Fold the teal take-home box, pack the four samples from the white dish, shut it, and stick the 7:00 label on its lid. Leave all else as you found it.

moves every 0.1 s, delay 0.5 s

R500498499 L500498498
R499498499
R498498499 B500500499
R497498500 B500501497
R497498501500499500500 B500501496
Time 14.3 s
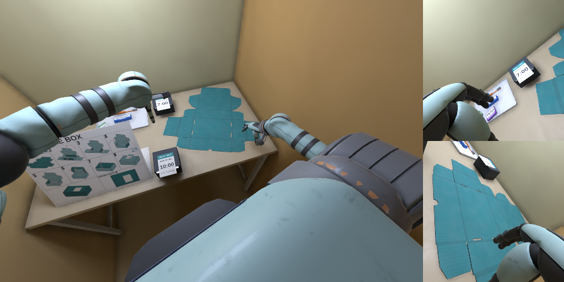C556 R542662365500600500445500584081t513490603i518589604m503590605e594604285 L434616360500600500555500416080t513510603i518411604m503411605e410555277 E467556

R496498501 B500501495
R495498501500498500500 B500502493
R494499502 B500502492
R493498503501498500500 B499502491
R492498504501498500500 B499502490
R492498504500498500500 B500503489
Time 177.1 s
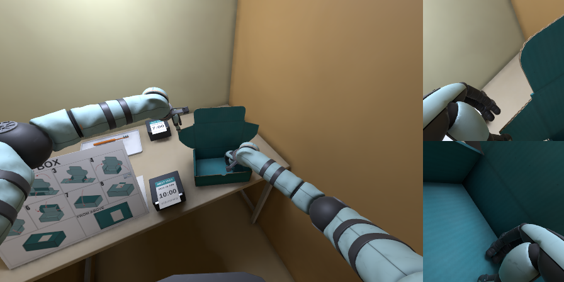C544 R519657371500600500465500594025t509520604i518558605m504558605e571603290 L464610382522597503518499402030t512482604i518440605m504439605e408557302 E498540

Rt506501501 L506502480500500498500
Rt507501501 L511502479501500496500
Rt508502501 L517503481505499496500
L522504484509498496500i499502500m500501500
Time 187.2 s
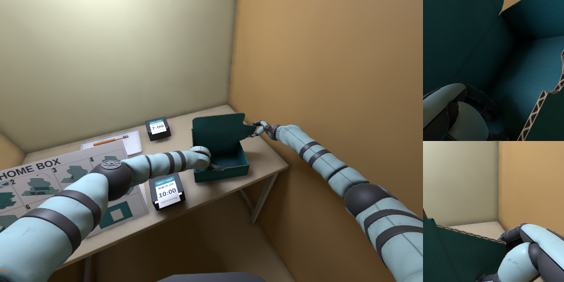C543 R541624396429567521518489598030t512518605i517561605m503561605e587591294 L491657372500600502487502401025t511478603i518441605m503440605e437582304 E498540

hold
hold
hold
R501503495500501503500 Lt502500501i500502500
R502506489500503506500 Lt502501501i500501500
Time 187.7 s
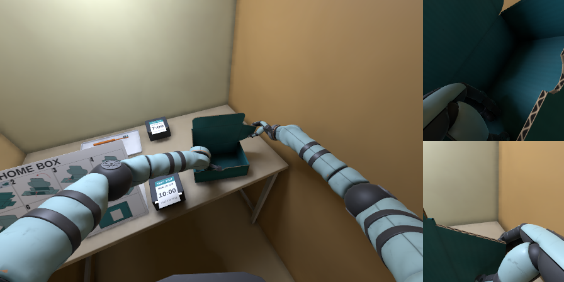C543 R541624396429567521518489598030t512518605i517561605m503561605e587591295 L490657372500600502487502401025t511478603i518441605m503440605e437582304 E498540

R502506485501507508500
R499506482502511509500 Lt502502501
R493505480502514509500m500499500
R489503480502517508500m500497500
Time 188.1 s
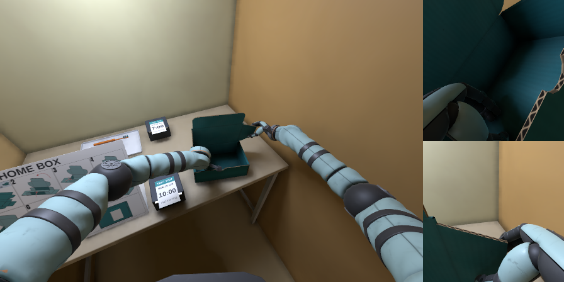C543 R541625395428566521519489598030t512518605i517561605m503561605e588592293 L491657372500600502487502401025t511478603i518440605m503440605e437582304 E498540

R489502482502519507500 Lt502500501
R488502483502518506500m500494499 Lt502499501i500502500
R486502484502515505500 Lt502498501
R486501486501512505500i500497500m501492498e461521477
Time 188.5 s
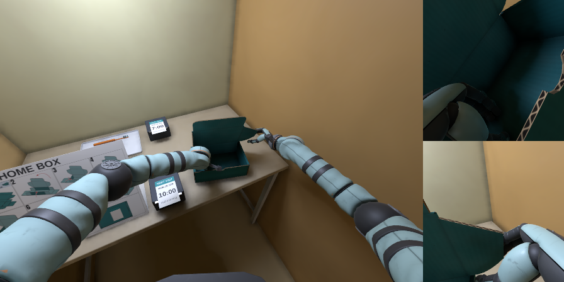C543 R540627387425556534535490593031t512518605i517561605m503564606e591603282 L490657372500600502488502401025t511478603i518441605m503441605e437582304 E498540

R490500492501507503500m501491498e478510487
Ri500494499m501491497e492504495
Ri500494499 Lt503500501i500501500
R497501502499500500500m500494498 Lt503501501i499500500
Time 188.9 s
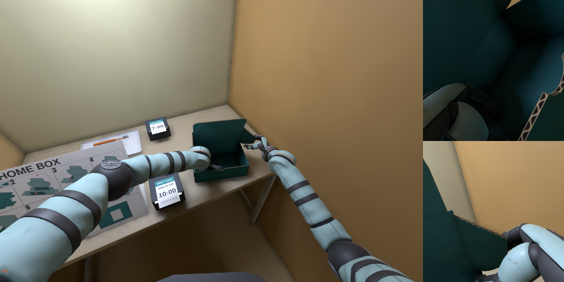C543 R536627380431548555559492581034t512518605i518564606m503565607e573621268 L491657372500600502487502401025t510479603i518441605m503441605e437582304 E498540

Lm500499500
Ri500496499m499496499 Lt503502501i500499500
Rm499498499 Lt503501501
Lt503499501i500501500m500500501
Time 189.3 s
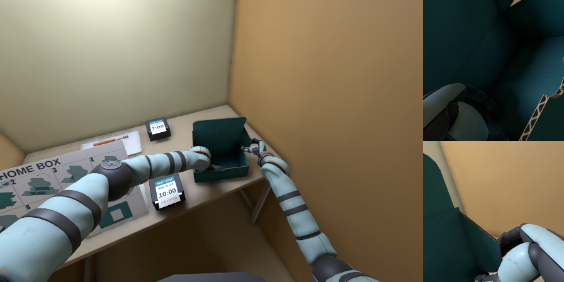C543 R534627378434545560564493577029t512518605i518561605m504559605e567624264 L491657372500600502487502401025t510478603i518441605m503441605e437582304 E498540

R495501499500500500500m500499500 Lt503496500i500503500m500501500
R488500495501503502500i500498500e489504493
R482497493501505503500m501500500e483505492
R478493497499505502500e482502498 Lt503496501
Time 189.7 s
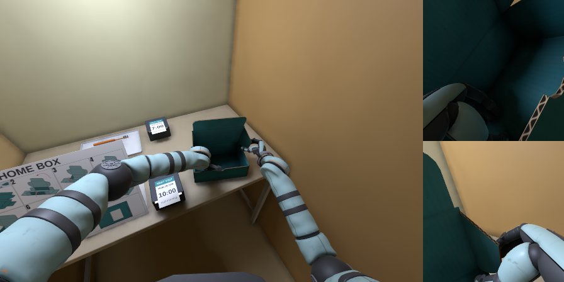C543 R534627378434545560564493576028t512518605i518560605m503558604e567624264 L491657372500600502487502401025t510479603i518441604m503441604e437582304 E498540

R477491503497504501500i500496499m500502500e485499507 Lt503497501i500502500
R478489508497503501500i500495499m500502501e487496513
R480490511497503501500m500502501e489494515 Lt502499501i500502500m500499500
R481491514497503501500e492492518 Lt502500501i500501500
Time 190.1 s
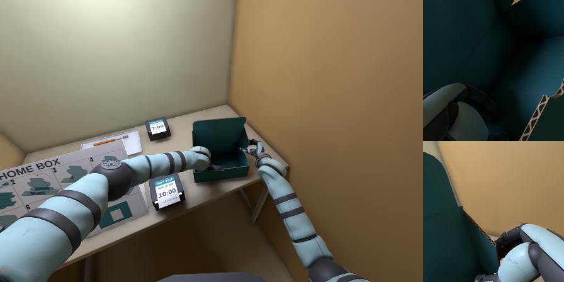C543 R530627376435542563568494573029t512518605i518561605m503558605e563625262 L490657372500600502487502401025t510479603i518442604m503441604e437582304 E498540

R482493516498503501500e494491520 Lt502501501
R483494517499503501500e495490520
R486495518499502501500i501499500e497489520
R489498518500502501500e500488519 Lt502499501
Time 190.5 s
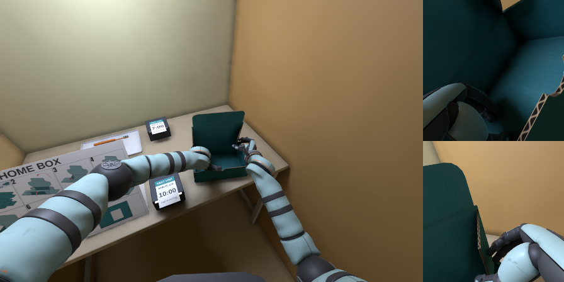C543 R522622378439543566572498569029t512518605i518560605m504560605e557624267 L491657372500600502487502401024t511478603i518441605m503441604e437582304 E498540

R492501518i501501501e502488518 Lt502498501i499502500m500501500
R493502518501501501500i500502501e502488518 L498514500500500501500
R493503519501501501500e500488518
R493503519500501501500i500502500e495488516 Lt503499501
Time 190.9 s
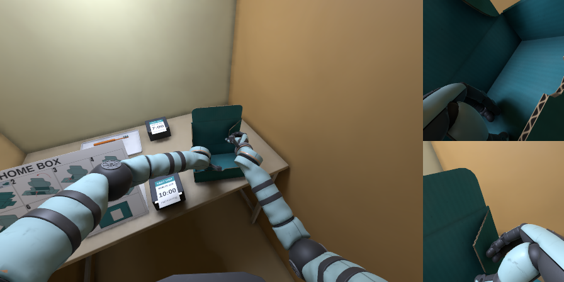C543 R516619384441543568575500566028t512518605i518557605m504560605e555619275 L491657372500600502487502401025t511478603i518441605m503441604e437582304 E498540

R493502517500501500500i500503500e492490512 Lt503500501i500501500m500499500
Lt503501501
R501500499 L497515499i500500501
R509498483498498499500
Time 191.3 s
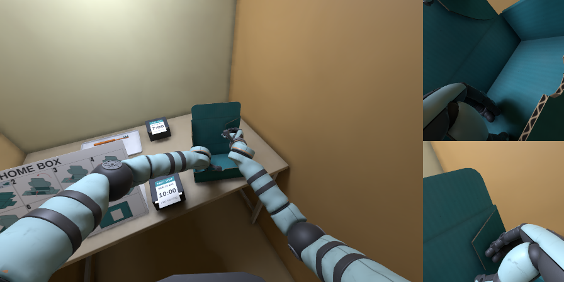C543 R512619392442541570577500564028t512518605i518558605m504560605e555614283 L491657372500600502487502401024t510478603i518441605m503441604e438582304 E498540

R518497472497496498500i499502500 Lt502500501
R527498472496494497500
R534499479495492496500 Lt502500501i500499500
R538501490494488494500 Lt502501501m500500501
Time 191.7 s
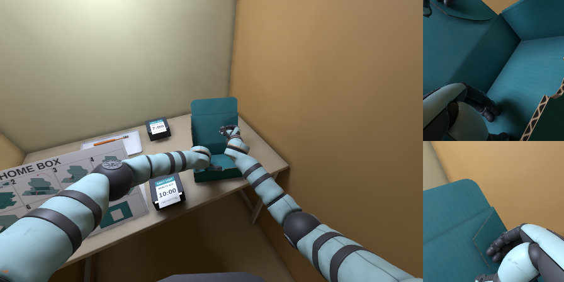C543 R511619394443541571578500563029t512518605i518560605m504560605e554612285 L491657372500600502487502401025t511479603i518441605m503441604e438582304 E498540

R538502497493485492500i500499500
R533499496493485491500
R525494490494486491500i501499500 Lt502501501
R512485480498489489500e536482495 Lt502500501
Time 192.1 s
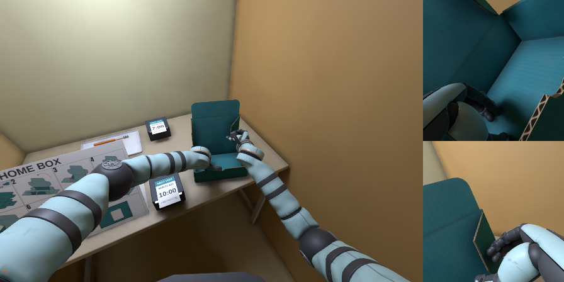C543 R522618383439547564572500569030t512518605i517561605m504560605e567617277 L491657372500600502487502401025t511479603i518442605m503440604e437582304 E498540

R501477475503490487500
R493471484507488484500
R487467494508486480500
R485466498509486479500
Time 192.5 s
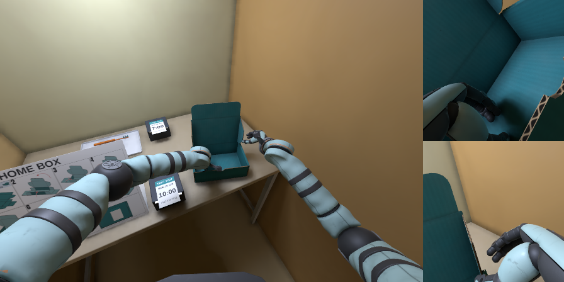C543 R536618378434560545556499583029t512518605i517561605m504560605e588609277 L490657372500600502487502401025t511479603i518442605m503441605e437582304 E498540

R485466501509486479500
R485465506509487478500
R484465513509488478500
R482466523509489478500
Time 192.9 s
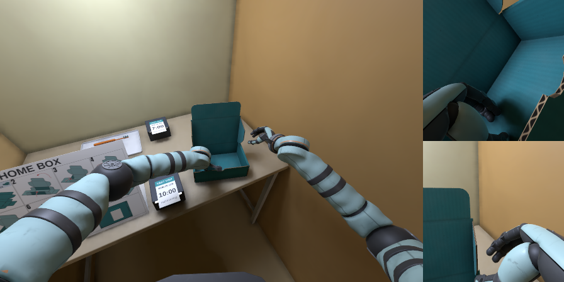C543 R535606370443572540538479590029t512518605i518561605m504560605e597602278 L490657372500600502487502401025t511478603i518441605m503441605e437582304 E498540

R480465532509490477500
R478465539509491477500
R481469537509493480500
R489483522505496489500
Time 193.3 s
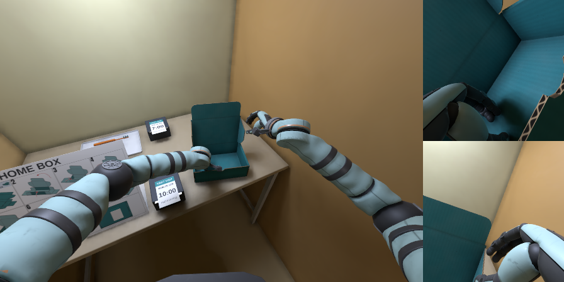C543 R529591371462582542509458590029t512518605i518561605m504560605e598589288 L490657372500600502487502401025t511479603i518441605m503441605e437582304 E498540

R496495508
hold
hold
hold
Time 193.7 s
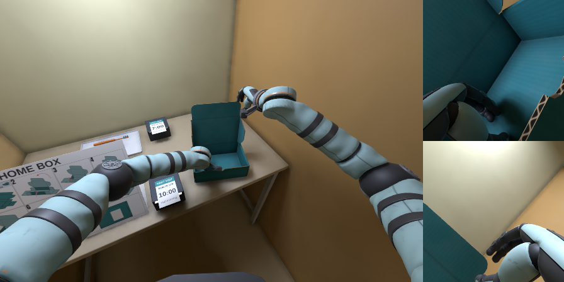C543 R522576386485585550480448583029t512518605i518561605m504560605e589575302 L491657372500600502487502401025t511479603i518442605m503441605e438582304 E498540

R499501503500500500500
R499502503e501498500
R499502503e501498500
R500501503e500499500
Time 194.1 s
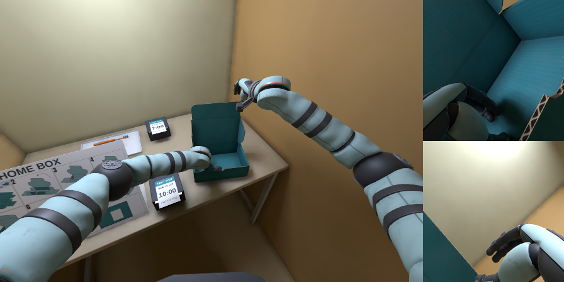C543 R521575387486585551478447582029t512518605i518561605m504560605e587573303 L491657372500600502487502401025t511479603i518442605m503441605e437582304 E498540

hold
hold
R495505516t500499500i500501500m500501500
R492510528501500500500t500495500i500505500m500506500
R492514529
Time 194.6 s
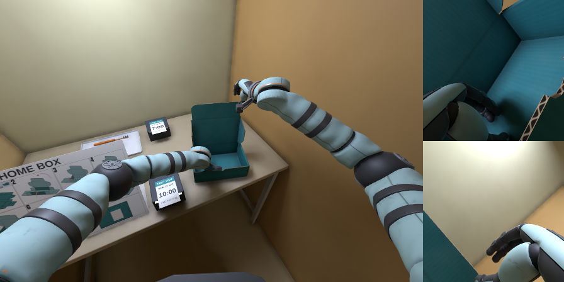C543 R521575388486585551478447582029t512518605i518561605m504560605e587573303 L491657372500600502487502401025t511479603i518442605m503441605e438582304 E498540

R493518524m500504500
R496521514
R498523505
R500524501
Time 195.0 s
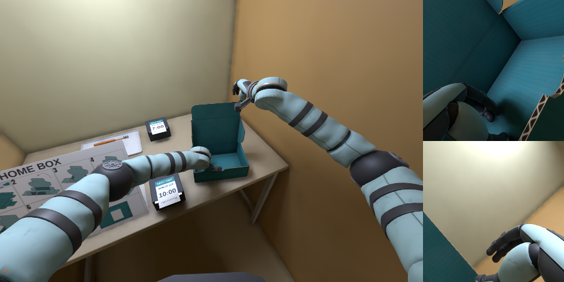C543 R519577394486585552478447582032t512517605i518562605m504562605e583573305 L491658372500600502487502401025t511479603i518441605m503441605e438583304 E498540

R500523501
R499514501
hold
R500501502
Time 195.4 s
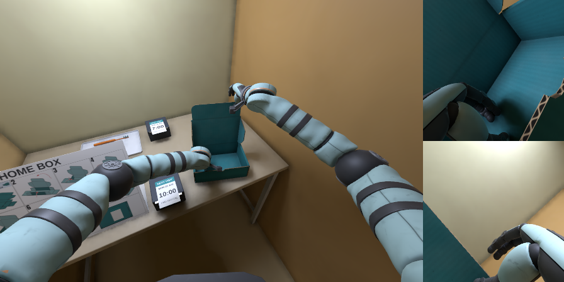C543 R517586399486584552478446581039t512514605i518565605m504566605e579576306 L491658372500600502487502401025t511479603i518442605m503441605e438582304 E498540

hold
hold
hold
hold
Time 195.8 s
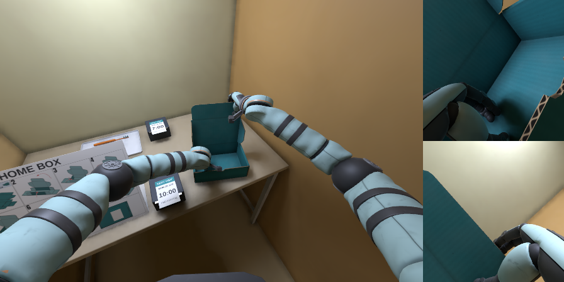C543 R518592399486584552478446581039t512514605i518566605m504566605e579580305 L491658372500600502487502401025t511479603i518442605m503441605e438582304 E498540

R500500502
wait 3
Rt500506500i500495500m500495500
hold
Rt500506500i500495500m500495500
Rt500505500i500495500m500495500
Rt500504500i500495500m500495500
Rt500504500i500495500m500494500
Rt500505500i500495500m500494500
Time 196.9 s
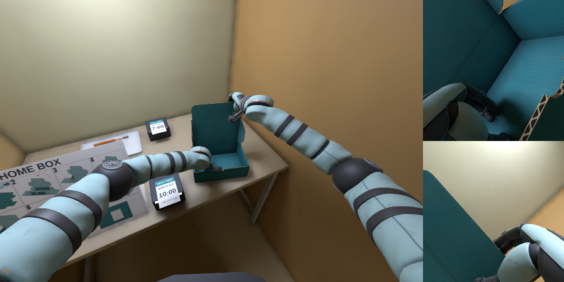C543 R518592399486584552478446581032t512517605i518562605m504562605e579580305 L491658372500600502487502401025t511479603i518442605m503441605e438582304 E498540

Ri500495500m500494500
Rt500505500i500495500m500494500
Rt500505500i500495500m500494500
Rt500505500i500495500m500494500
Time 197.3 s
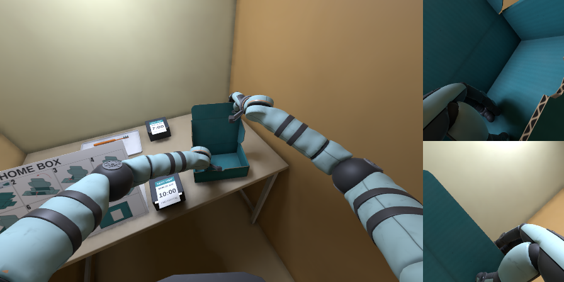C543 R518592399486584552478446581021t512522605i518556605m504556606e579580305 L491658372500600502487502401025t511479603i518442605m503441605e438582304 E498540

Rt500501500i500499500m500494500
Rt500502499i500498499m500498499
Rt501515495i499491497m500497498
Rt503527488i498483493m500494496
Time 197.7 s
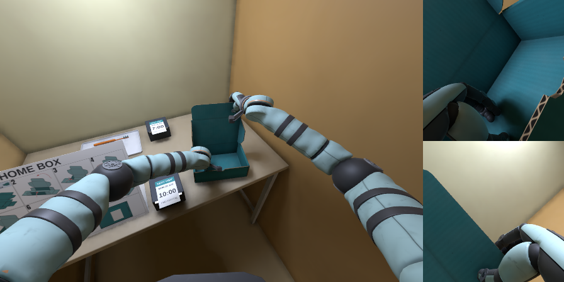C543 R518592399486584552478446581009t513528605i518551605m504549606e579580305 L491658372500600502487502401025t511479603i518442605m503441605e438582304 E498540

Rt505534481i498479489m500491494
Rt505531483i500482491
R500499503m501491495
Rt504530483
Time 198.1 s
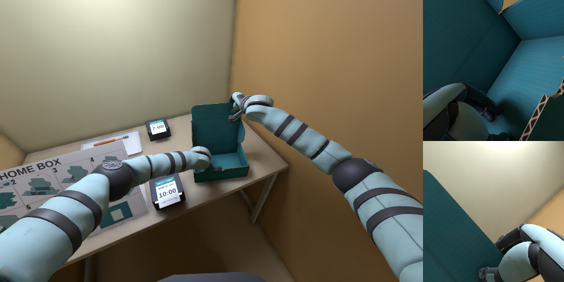C543 R518592399486584552478446581004t513529605i518548605m504544605e579580305 L491658372500600502487502401025t511479603i518442605m503441605e438582304 E498540

R500499502
hold
hold
R500498502
